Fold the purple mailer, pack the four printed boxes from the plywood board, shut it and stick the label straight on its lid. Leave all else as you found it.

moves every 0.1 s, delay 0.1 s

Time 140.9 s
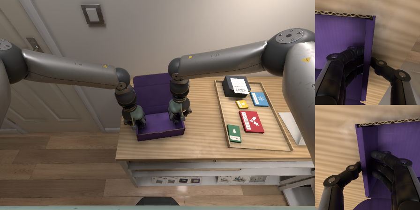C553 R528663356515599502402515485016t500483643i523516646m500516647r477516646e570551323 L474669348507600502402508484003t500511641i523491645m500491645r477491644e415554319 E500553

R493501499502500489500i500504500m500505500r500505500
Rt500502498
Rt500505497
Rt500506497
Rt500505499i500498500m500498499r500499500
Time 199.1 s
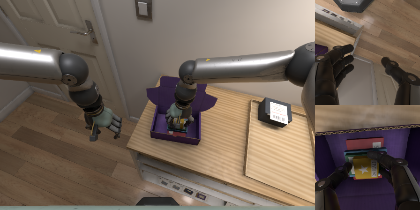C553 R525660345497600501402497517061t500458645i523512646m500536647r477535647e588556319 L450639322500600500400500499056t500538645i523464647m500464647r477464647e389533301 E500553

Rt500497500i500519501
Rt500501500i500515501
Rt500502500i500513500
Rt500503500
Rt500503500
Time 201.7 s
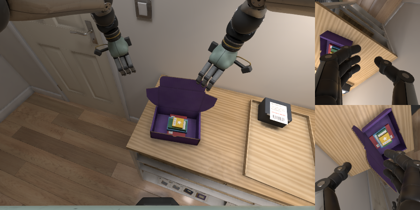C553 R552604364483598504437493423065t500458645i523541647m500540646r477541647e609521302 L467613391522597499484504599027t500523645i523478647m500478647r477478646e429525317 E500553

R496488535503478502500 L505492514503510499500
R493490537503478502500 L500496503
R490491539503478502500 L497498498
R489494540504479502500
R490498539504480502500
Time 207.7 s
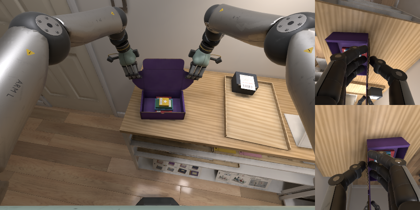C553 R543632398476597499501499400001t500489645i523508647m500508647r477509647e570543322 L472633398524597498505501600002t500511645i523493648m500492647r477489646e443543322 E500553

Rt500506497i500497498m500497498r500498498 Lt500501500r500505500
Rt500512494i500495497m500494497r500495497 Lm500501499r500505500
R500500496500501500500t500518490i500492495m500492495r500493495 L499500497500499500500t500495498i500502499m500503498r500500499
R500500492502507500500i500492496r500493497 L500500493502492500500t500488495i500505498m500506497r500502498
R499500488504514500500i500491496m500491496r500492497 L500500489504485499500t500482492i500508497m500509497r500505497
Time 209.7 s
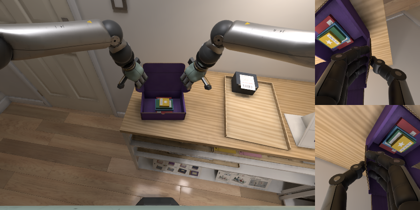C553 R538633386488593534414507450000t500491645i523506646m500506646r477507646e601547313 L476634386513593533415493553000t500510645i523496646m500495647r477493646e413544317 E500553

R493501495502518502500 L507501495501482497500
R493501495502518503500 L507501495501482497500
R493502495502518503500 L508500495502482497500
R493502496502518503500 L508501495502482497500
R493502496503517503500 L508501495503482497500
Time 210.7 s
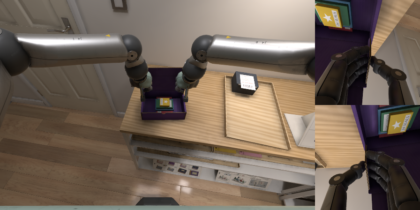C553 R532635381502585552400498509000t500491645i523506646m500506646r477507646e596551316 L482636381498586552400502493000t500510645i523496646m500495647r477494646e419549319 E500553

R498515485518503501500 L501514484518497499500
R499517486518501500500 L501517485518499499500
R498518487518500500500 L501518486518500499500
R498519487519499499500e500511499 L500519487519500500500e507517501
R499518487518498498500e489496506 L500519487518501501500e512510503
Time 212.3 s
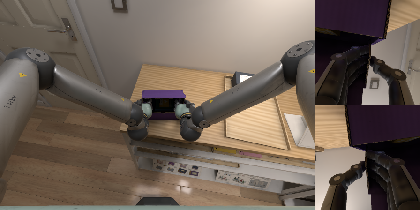C553 R532650370503541591400494505000t500491644i523506647m500506646r477506646e586556320 L482650370499540591400506496000t500510645i523495646m500495647r477493645e427561321 E500553

R499499499r500484492e509505498
Re507506497
Re507507496
R499499499500499500500e508509497
Re508510495
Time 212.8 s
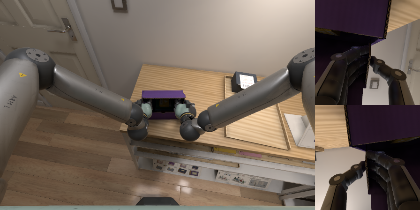C553 R532650370503541591400494506000t500492644i523506646m500506646r477506646e590559318 L482650370499541591400506496000t500510645i523495646m500495647r477493645e427561321 E500553

Re507512496
Re506513496
Re506514496
Re506516496 Li500508496
Re507517494
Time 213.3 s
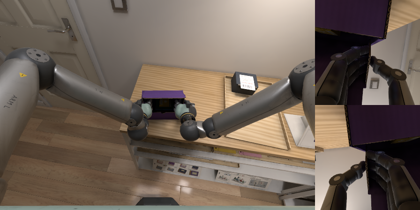C553 R532650370502541591400494505000t500492644i523506646m500506646r477506646e594565316 L482650370499541591400506496000t500510645i523495646m500495647r477493645e427561321 E500553

Re507519494
Re507522492
Re507523491
R499499499e508524489
Re510531485
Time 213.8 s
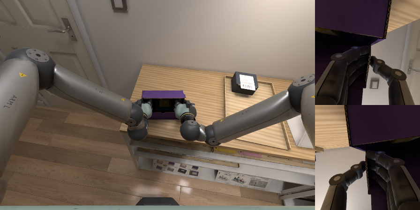C553 R532650370502541591400494505000t500492644i523506646m500506646r477506646e597573312 L482650370499541591400506496000t500510645i523495646m500495647r477493645e427561321 E500553

Re509530484
Re510535480
R498498498501500500500e514548471
Re517561461
R504500498i500481491r500487494e511543468 Lt500483492r500504499
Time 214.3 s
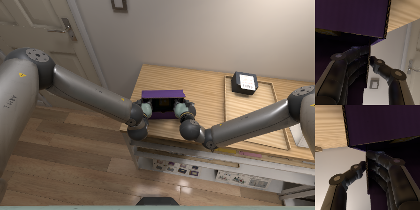C553 R531650370501541591400494504000t500492644i523507647m500506646r477505645e601584306 L482650370498541591400506496000t500510645i523495646m500495647r477495645e427561320 E500553

Re506528476
Re504528476
Rt500530480i500483491r500486493e502528476
Rt500516492i500492496m500492496r500493497e500520482
Rt500499500i500500501m500500501r500499500
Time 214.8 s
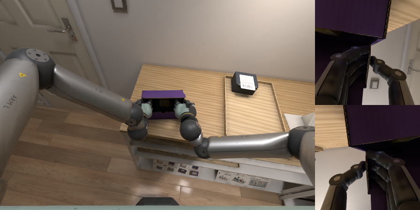C553 R532650370502541591400494505000t500492644i523506646m500506646r477506646e605603291 L482650370499541591400506496000t500510645i523495646m500495647r477494646e427561321 E500553

Ri500501500m500501500r500501500
R499498499
Rt500501499i500501499m500501499r500501499 Lt500484492r500506497
Rt500500499i500502500m500502500r500502500
Rt500496499i500506500m500506500r500506500
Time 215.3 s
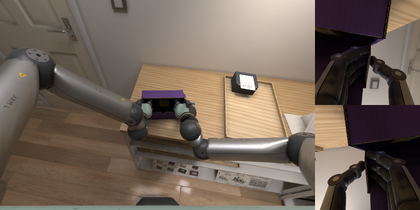C553 R532650370502541591400494505001t500488645i523508646m500507646r477507646e605605289 L482650370499540591400506496000t500510645i523495646m500495647r477493646e427561321 E500553

R499499498t500491499i500510500m500510500r500510500
Rt500487499i500512500m500512500r500512500
Rt500487499i500510500m500510500r500510500
Rt500493500
Rt500499500
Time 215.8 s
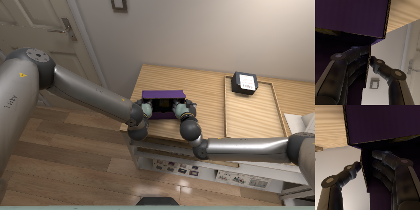C553 R532650370502541591400494505024t500477644i523519646m500519646r477519646e605605289 L482650370499541591400506496000t500510645i523495646m500495647r477493646e427561321 E500553

Rt500502501r500502501
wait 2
R500499498
R499496491
R499491481
R499488476500499499500e496506496
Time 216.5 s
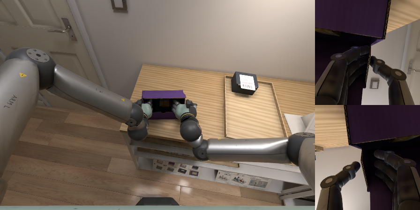C553 R532650368502541591400494505028t500476645i523522646m500522646r477522647e605605289 L482650370499541591400506496000t500510645i523495646m500495647r477493646e427561321 E500553

R499488476501498498500e498510491
R501490479502496495500e503510486
R503492484502493492500e511505484
R503493487503489490500e520498482
R504494491504486487500e527488486
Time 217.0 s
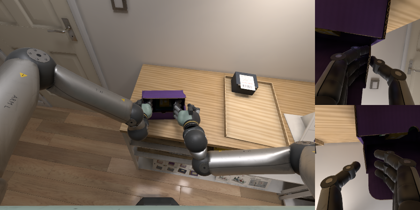C553 R533644357498540592400501498028t500476645i523522646m500522646r477522647e607609284 L482650370499541591400506496000t500510645i523495646m500495647r477493646e427561321 E500553

R504494493504484486500
R504492495504484486500
R504490496504483486500
R504489497504483485500
R503489498504484485500
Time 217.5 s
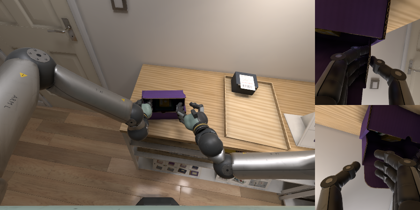C553 R535640354481535592409528470028t500476645i523522646m500522646r477522647e622598278 L482650370499541591400506496000t500510645i523495646m500495647r477493646e427561321 E500553

R501488499503484486500
R500488499503483486500
R499488499504483486500
R497488499504484485500
R494488499503484485500
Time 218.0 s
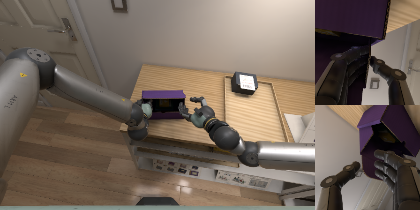C553 R535634354463536586433554449028t500476645i523522646m500522646r477522647e633582274 L482651370499541591400506496000t500510645i523495646m500495647r477493645e427561321 E500553

R493489499503484486500
R492490499504484486500
R489490499504483485500e502482506
R488490499503483485500e500481509
R486491499503483485500e498484511
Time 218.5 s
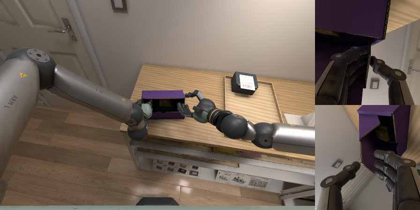C553 R531628354450543575469572438028t500476645i523522646m500522646r477522647e636571274 L482650370499541591400505496000t500510645i523495646m500495647r477493645e427561321 E500553

R485492498504484486500e496487513
R489495498502488490500
R495497499501495495500 L499500499i500509495r500505498
hold
R499499499500500500500
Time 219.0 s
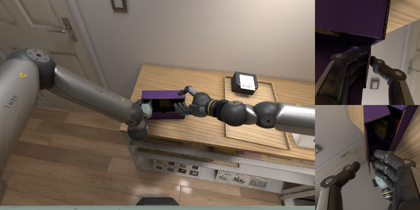C553 R526625353443550565499579439028t500476645i523522646m500522646r477522647e635565279 L482651370499541591400505496000t500510645i523495646m500495647r477493645e427561321 E500553

hold
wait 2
R498500499
R497500498
hold
hold
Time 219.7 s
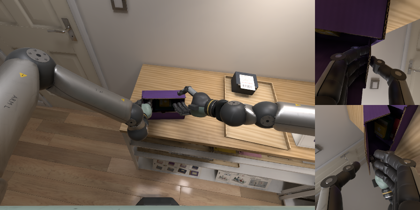C553 R525626353443550565499579439028t500476645i523522646m500522646r477522647e635566279 L482651370499541591400505496000t500510645i523496645m500495647r477493646e427561321 E500553

R499500500r500499500
R496506506501498500500t500504500i500496500m500497500r500495500
R493512511501497500500t500505500i500495500m500496500r500494500
R490512513t500505500m500496500r500494500
R489509511t500505500i500495500m500496500r500494500
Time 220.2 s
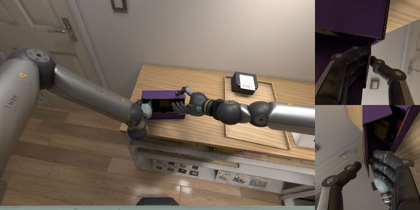C553 R523629357441550564501579439022t500479645i523519646m500519646r477518647e633567282 L482651370499541591400505496000t500510645i523496645m500495647r477493646e427561321 E500553

R493505506501500500500t500505500i500495500m500496500r500494500
Rt500505500i500495500m500496500r500494500
R499499499t500505500i500495500m500496500r500494499
Rt500505500i500495500m500496500r500494499
Rt500505500i500495500m500496500r500494500
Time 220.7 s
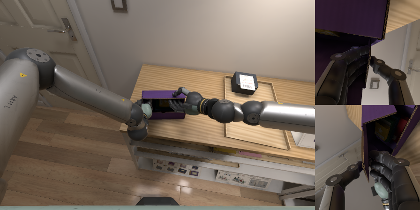C553 R520631359441549564501580440011t500486645i523512647m500514646r477510647e631569285 L482651370499541591400505496000t500510645i523496645m500495647r477493646e427561321 E500553

Rt500505500i500495500m500495500r500495500
Rt500499500i500495500m500495500
Rt500499500i500495500m500495500r500499500
Rm500495500
Rt500506498i500498499m500499499r500497499
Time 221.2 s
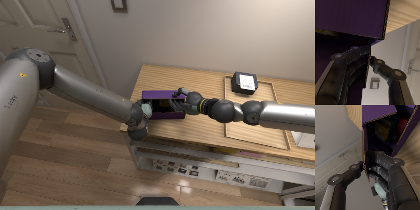C553 R520631359441549564501580440002t500487645i523506647m500507647r477506647e631569285 L482651370499541591400505496000t500510645i523496645m500495647r477493646e427561321 E500553

Rt500515494i500495497m500496498r500492497
Rt500522489i500491495m500492496r500488495
Rt500523487i500489494m500491495r500487493 Lt500488494i500506497m500507497r500504499
Rt500522488i500488494m500490495 Lt500496498i500502499m500503499r500501500
Lt500501500i500499500m500499500r500499500
Rr500487494
Li500499500m500499500r500499500
Lt500501500i500498500m500499500r500499500
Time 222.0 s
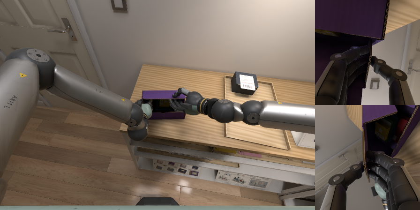C553 R520631359441549564501580440000t500490644i523505646m500505645r477505646e630569285 L482651370499541591400505496001t500512645i523495646m500493647r477492646e427561321 E500553

L500499499t500502500i500496500m500497500r500497500
Lt500507500i500491501m500492500r500493500
Lt500511499i500488501m500488500r500489500
Lt500513499i500486501m500486500r500487501
Lt500512500i500486501m500486500r500487501
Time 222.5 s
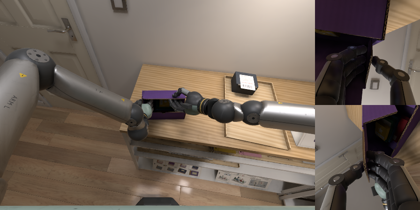C553 R520631359441549564501580440000t500490644i523505646m500505645r477505647e630569285 L482651370499541591400505496013t500517645i523487646m500487647r477486646e427561321 E500553

Lt500512500i500487500m500487500r500487501
Lt500512500i500487500m500488500r500484500
Lt500512500i500488500m500488500r500482499
Lt500512500i500488500m500488500r500479499
Lt500512500i500488500m500488500r500479498
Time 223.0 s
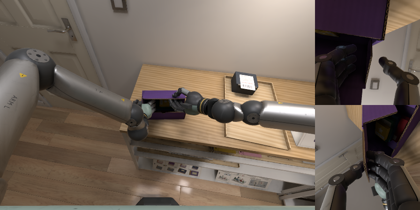C553 R520631359441549564501580440000t500490644i523505646m500505645r477505647e631569285 L482651370499541591400505496048t500534645i523468647m500468647r477466647e427561321 E500553

Lt500513500i500488500m500488500r500479498
Lt500513500i500488500m500488500r500480497
Lt500513500i500488500m500488500r500482497
Lt500513500i500488500m500488500r500483498
Lt500509500
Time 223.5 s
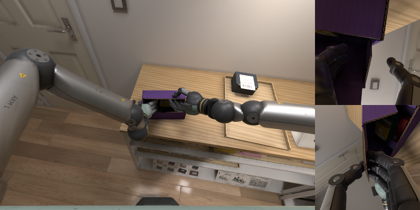C553 R520631359441549564501580440000t500490644i523505646m500505645r477505647e630569285 L482651370499541591400505496083t500551645i523451647m500451647r477437644e427561321 E500553

Lr500494500
Lr500501501
Lr500505502
Lr500507502
Lr500509502
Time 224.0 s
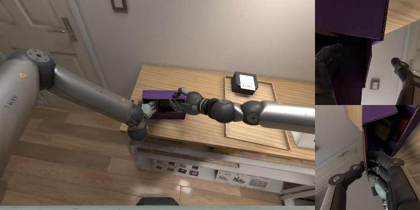C553 R520631359441549564501580440000t500490644i523505646m500505645r477505647e630569285 L482651370499541591400505496099t500559645i523443647m500443647r477428644e427561321 E500553

Lr500510502
L499499498r500509502
L499498496r500508502
Rm500491496r500486493 L499494487r500506501
L499490478r500504501
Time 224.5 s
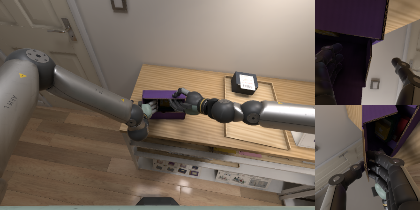C553 R520631359441549564501580440000t500490644i523505646m500505645r477505647e630569285 L482650369499541591400505496100t500560645i523443647m500443647r477439647e426562320 E500553

L497489474500499499500r500501500
L494490475501497497500
L487495480501493493500
L480500483500488489500
L475503486499485487500
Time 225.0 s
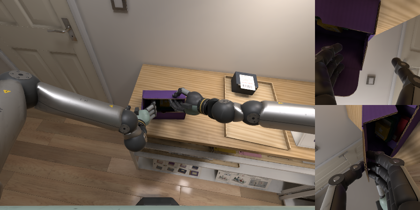C553 R521631359441549564501580440000t500490644i523505646m500505645r477505647e631569285 L479646358496541591401510491100t500560645i523443647m500443647r477443647e412574314 E500553

L472503489499483485500
L472499494500483485500
L471495497500483485500
L473491502499484485500
L476488507499484485500
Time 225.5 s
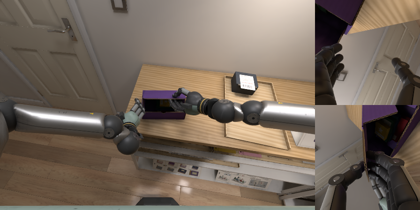C553 R521631359441549564501580440000t500490644i523505646m500505645r477505647e631569285 L464647353480546586415536461100t500560645i523443647m500443647r477443647e397585302 E500553

L481485511499484485500
L486483515500483486500
L491481520500483486500
L497480524500484485500
L501480526500483485500
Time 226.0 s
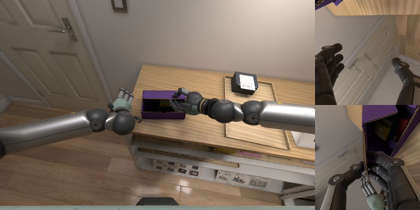C553 R521631359441549564501580440000t500490644i523505646m500505645r477505647e631569285 L455639360467555577445555437100t500560645i523443647m500443647r477443647e390599287 E500553

L504482527500483486500
L507485526500483485500
L510488524500483485500
L514490523500483486500
L517492524500484485500
